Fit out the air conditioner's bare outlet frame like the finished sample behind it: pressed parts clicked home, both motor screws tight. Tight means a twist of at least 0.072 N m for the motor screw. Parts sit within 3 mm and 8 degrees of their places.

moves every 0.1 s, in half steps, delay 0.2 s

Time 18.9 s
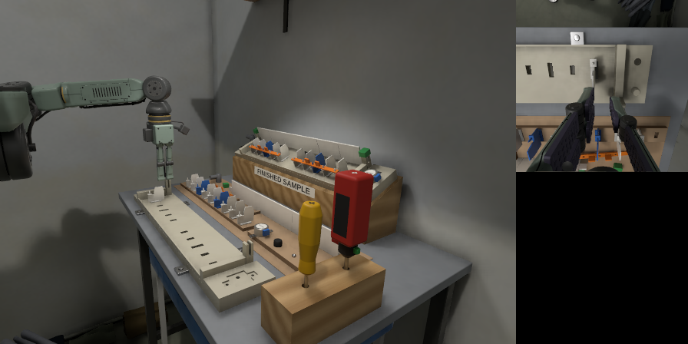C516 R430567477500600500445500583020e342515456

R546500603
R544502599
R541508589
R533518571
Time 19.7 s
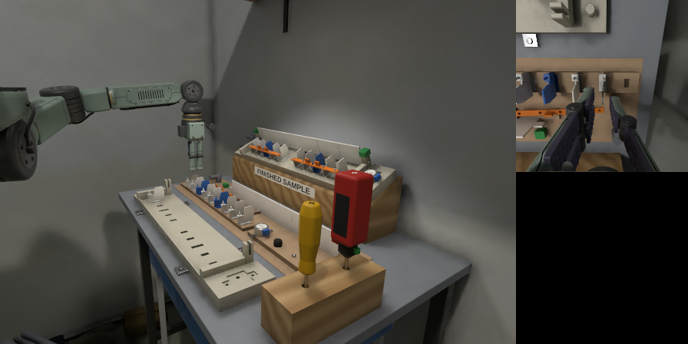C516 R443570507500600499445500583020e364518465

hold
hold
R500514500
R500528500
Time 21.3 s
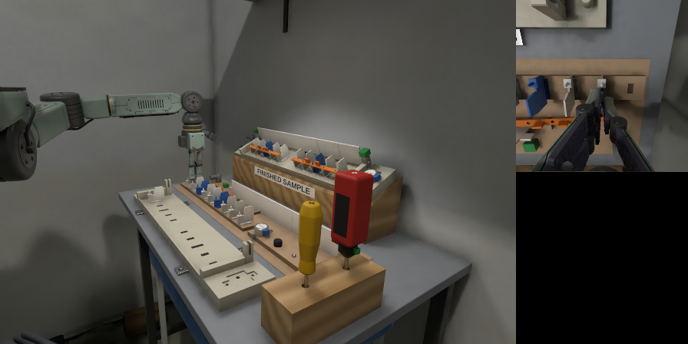C516 R443577507500600500445500583002e363521465

hold
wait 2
R500488500
R499472498
R497448490e499484498
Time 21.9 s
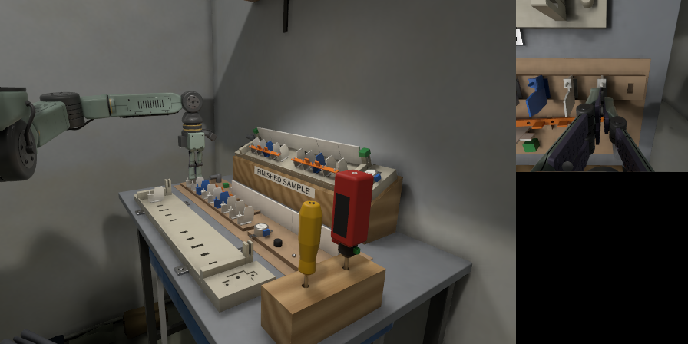C516 R443577507500600500445500583001e363521465

R493434474e486474492
R487434448
R480446424
R475462406
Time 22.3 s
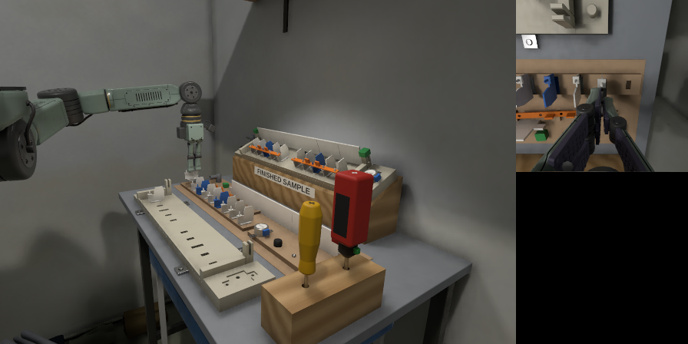C516 R442565501500600501445500583001e360516463

R474480400
R472494397
R472504392
R471514395
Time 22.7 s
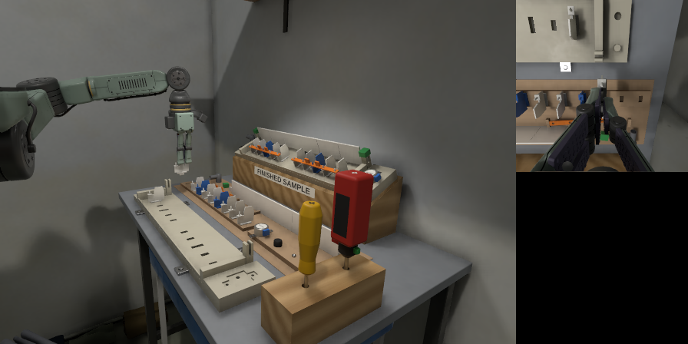C516 R437560484500600501445499583001e350512459

R474526400
R480542419
R486554439
R493548467
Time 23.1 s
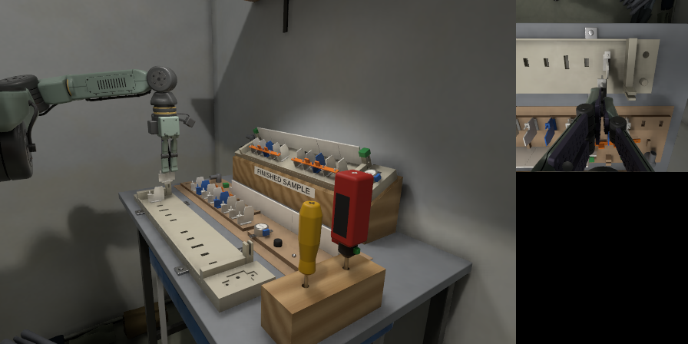C516 R432563464500600501445499583001e341513455

R498536488
R499520498
hold
hold
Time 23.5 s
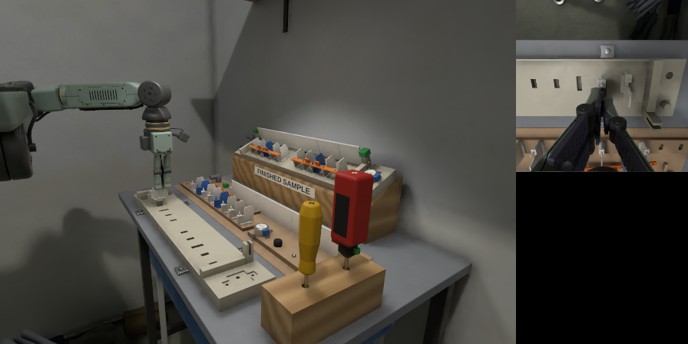C516 R430572458500600500445500583001e340516455

hold
R500508500
R499516498500502500500
R499520498
R500520500
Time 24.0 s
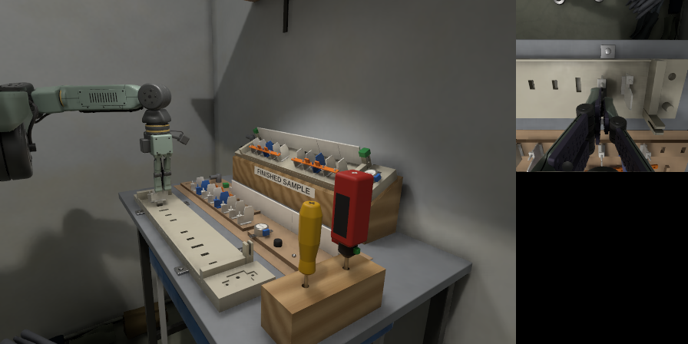C516 R430574458500600500445500584001e340517455

R500520500
R500518500
R500518500
hold
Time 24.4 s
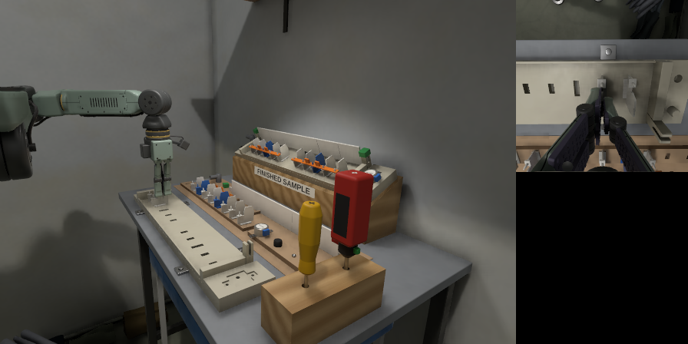C516 R430576457500600500445500584001e340518455

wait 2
R500510500
R500502500
R500498500
R500494500
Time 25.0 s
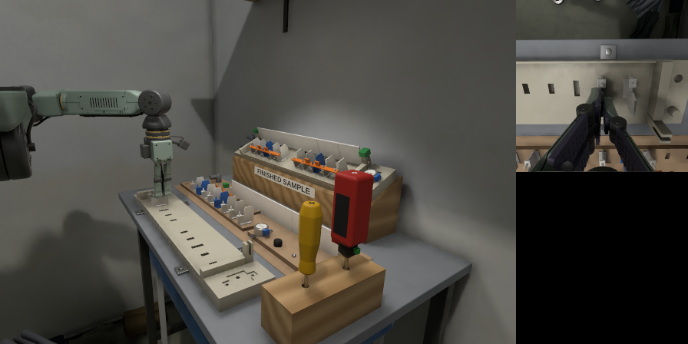C516 R430576458500600500445500584001e340518455

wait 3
R500496500
R500498500500500500510e501506502
hold
R500500500
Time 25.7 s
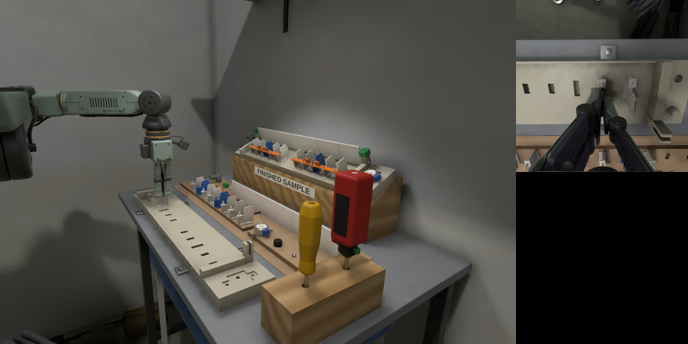C516 R430576458500600500445500584001e340518455

hold
hold
hold
R500486500
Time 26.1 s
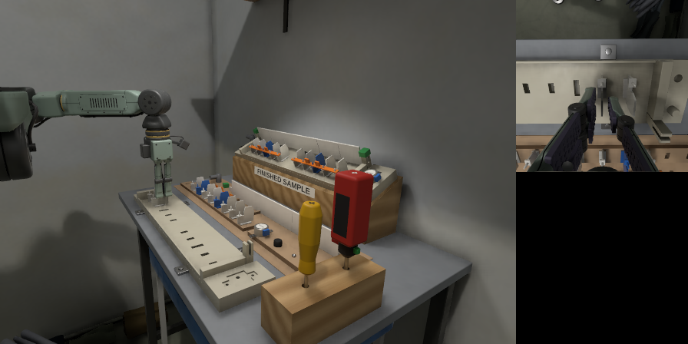C516 R430576458500600500445500584016e340519455

R500472500500502500500
R502468503500510500500
R505472509500524500504
R513480516500546500500
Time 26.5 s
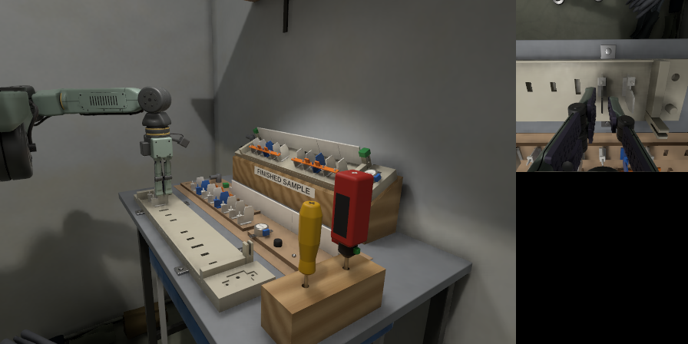C516 R430572458500600500446500584016e340517455

R519486522500562500500
R521492525501574502500
R522494527501578502500
R523496529500580500500
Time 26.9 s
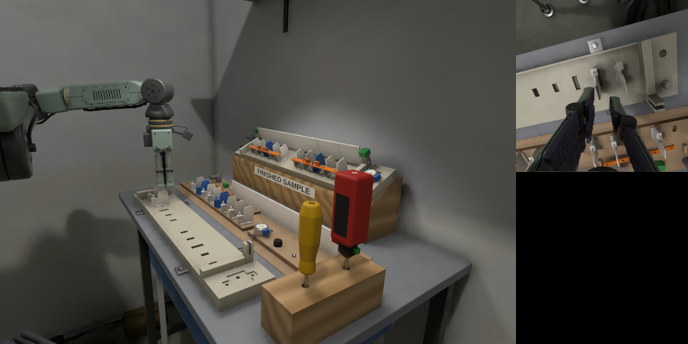C516 R433569461500600500478500598020e344518457

R524498526500578500500
R523498529500580500500e523508512
R525498528500580500500e523486508
R522498527502580499500e522486506
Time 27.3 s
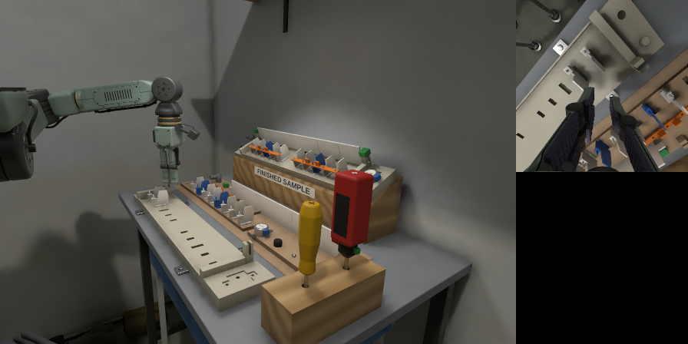C516 R438568467500600500540500592020e349521460

R522498527502580499500e523498508
R522498527500580500500
R524498526500580500500
R524498526502580499500
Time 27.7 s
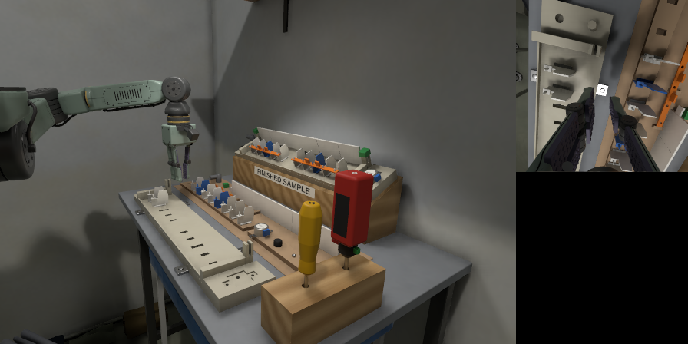C516 R442567472500600500579500561020e354520462

R523498529502580499500
R522498527500580500500e521484504
R522498527500582500500e523478503
R522498527502582499500
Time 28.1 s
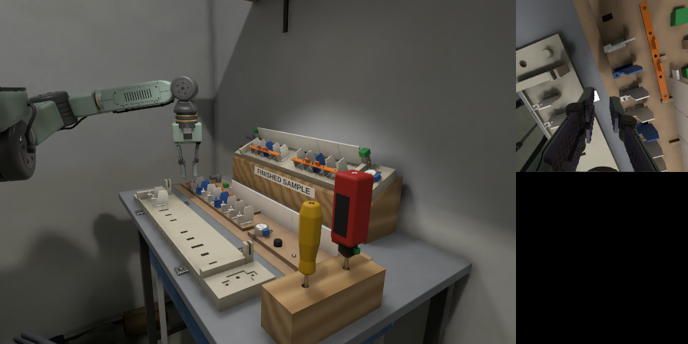C516 R447567478500600500599500510020e360521464

R522500527502580499500
R523502529500580500500
R522504527500576500500
R520510523500568500500
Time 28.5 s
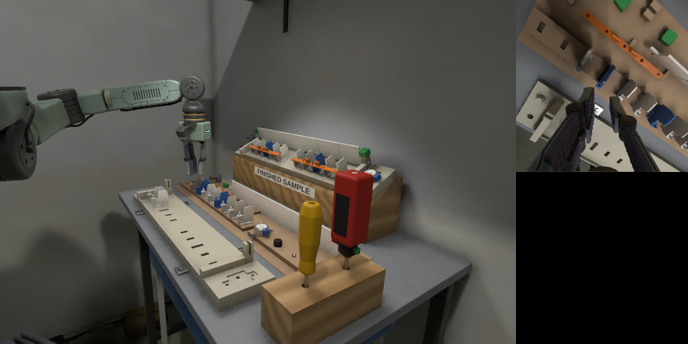C516 R452567483500600500589500454020e365520465

R517514518502558499500
R509518511502536499500
R504520507502518499500
R501514502
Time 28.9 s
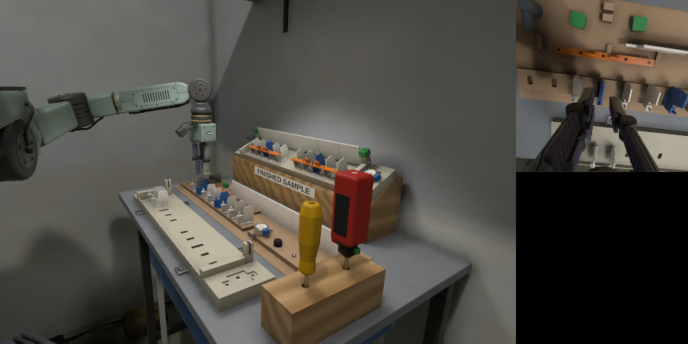C516 R455569488500600500560500420020e369523466

R502506499
hold
hold
R500514500
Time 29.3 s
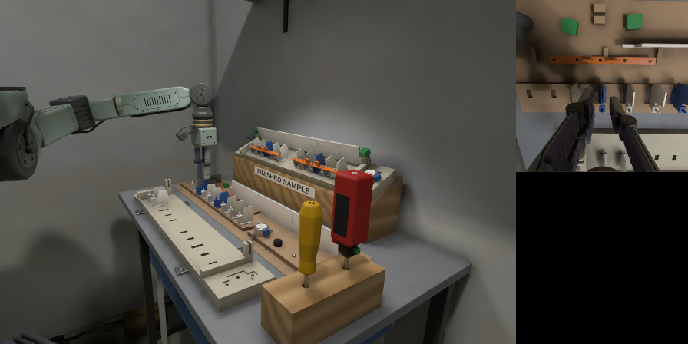C516 R456571488500600500556500417020e369524466

R500528500500502500500
R500532500
R499528498
R499516498
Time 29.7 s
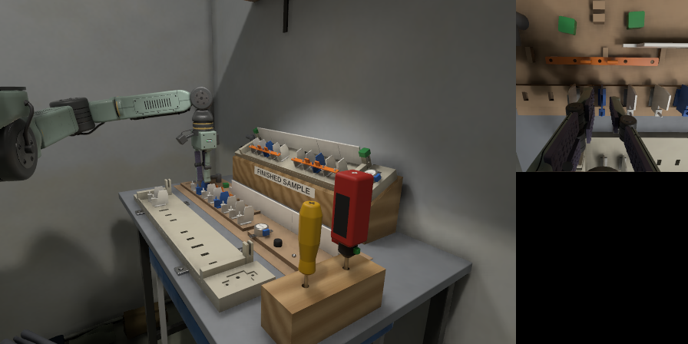C516 R456575488500600500555500417020e368526466

hold
hold
R500500500500500500480
hold
hold
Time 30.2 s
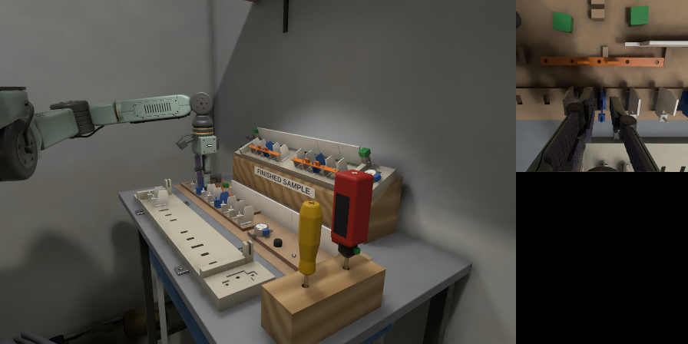C516 R456578488500600500555500417019e368527467

hold
hold
hold
hold
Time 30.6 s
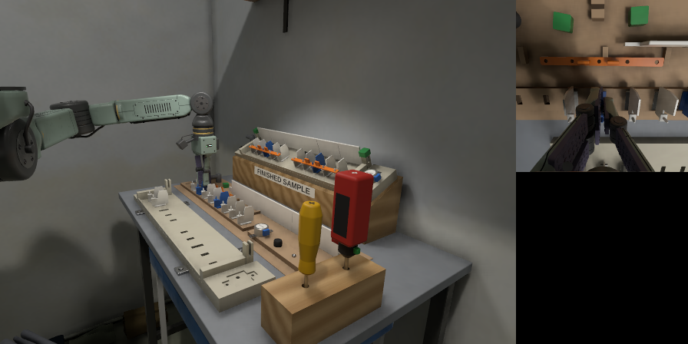C516 R456578488500600500555500417002e368527467

hold
hold
hold
R500486500
R499470498
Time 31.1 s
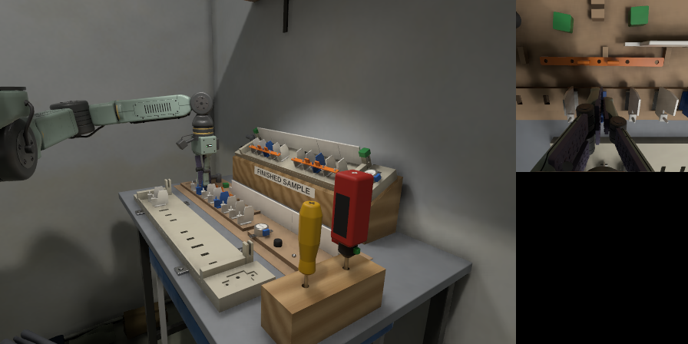C516 R456578488500600500555500417001e368527467

R493448488
R484436472
R473438447
R460454424
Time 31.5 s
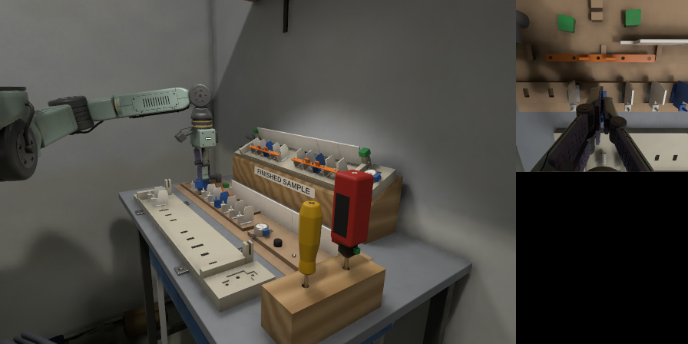C516 R454568485501600500555500417001e367522466

R453472407e444460478
R450488402e440458474
R449504400
R451516404
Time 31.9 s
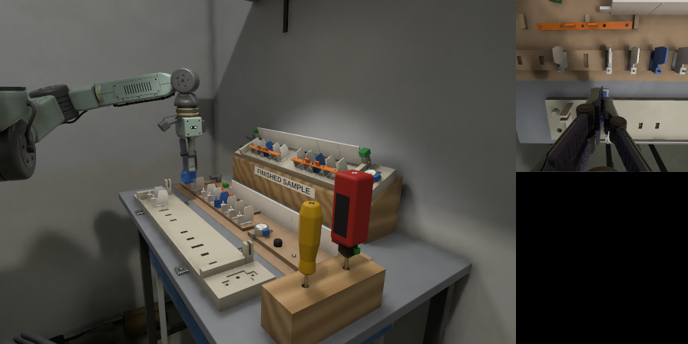C516 R444562466501600501555501417001e356515462

R458534416
R469544437
R482546464
R492538486
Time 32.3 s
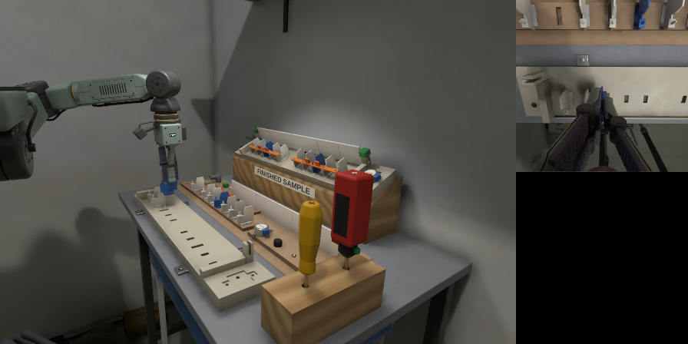C516 R437567451501600501555500417001e347516459

R499522498
hold
hold
hold
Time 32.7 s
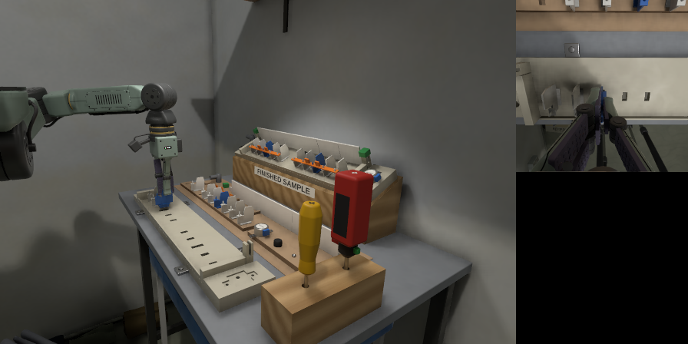C516 R436572449500600500555500417001e346519459

R499508498
R499516498
R499522498
R500522500
R500520500
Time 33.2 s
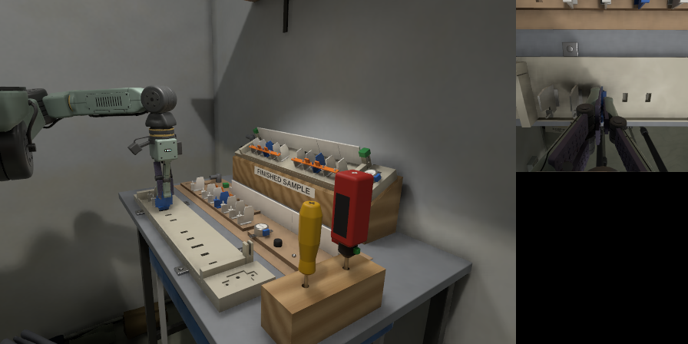C516 R436575449500600500555500417001e346520459

R500518500
R500518500
hold
hold
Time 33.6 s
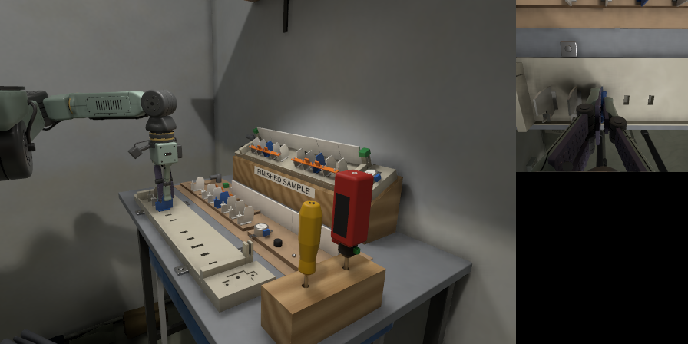C516 R436576449500600500555500417001e346521459

R500516500
R500510500
R500502500
R500498500
R500494500
hold
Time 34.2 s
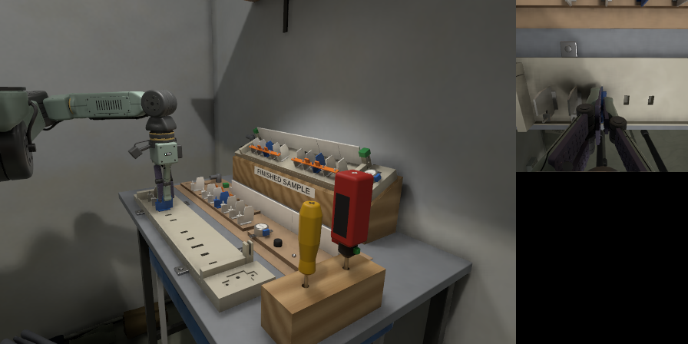C516 R436576449500600500555500417001e346521459

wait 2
R500496500
R500498500500498500510
hold
R500500500
hold
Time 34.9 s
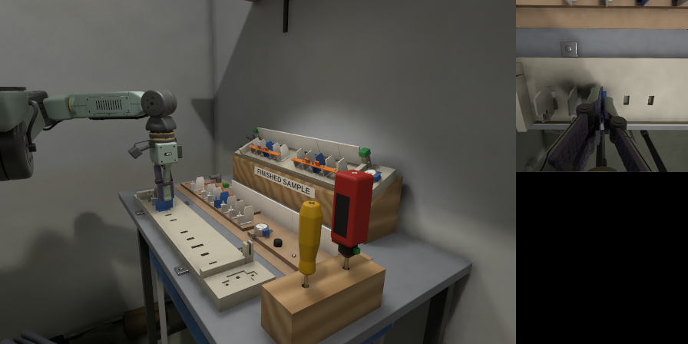C516 R436576449501600500556500417012e346521459

hold
hold
R500486500
R499470503
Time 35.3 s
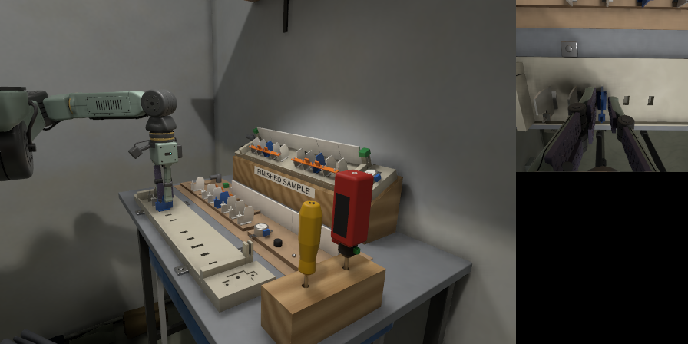C516 R436576449500600500556500417016e346521459

R504462516
R511464535500500500504
R519474567
R526486596
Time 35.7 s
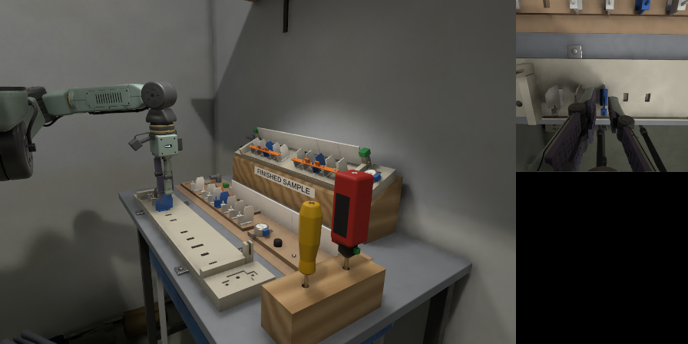C516 R437570453501600500556500417016e347518459

R530494611
R534496614501500502500
R534494614
R532496615
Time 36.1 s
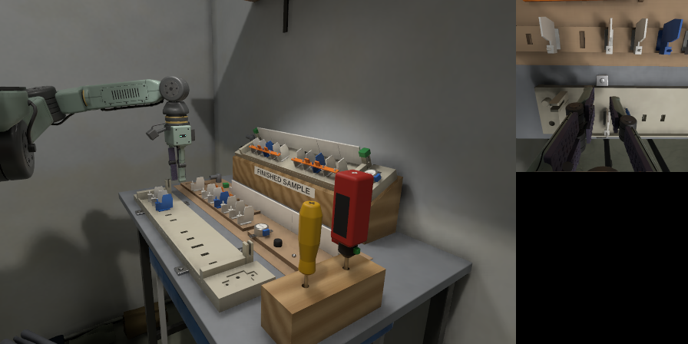C516 R444567477500600499556500417020e354518462

R527504602
R524512585
R516522553
R506526524
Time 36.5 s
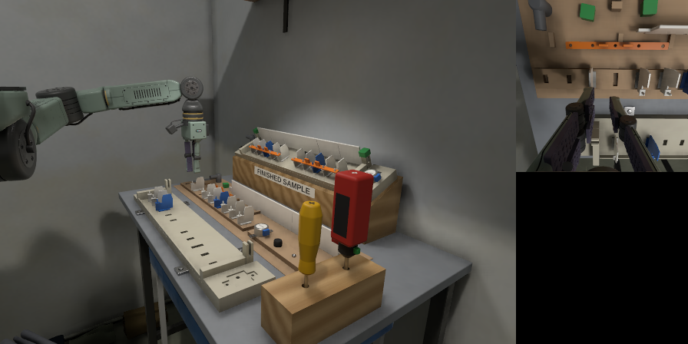C516 R448568494500600499556499417020e364519465

R501518506
hold
hold
hold
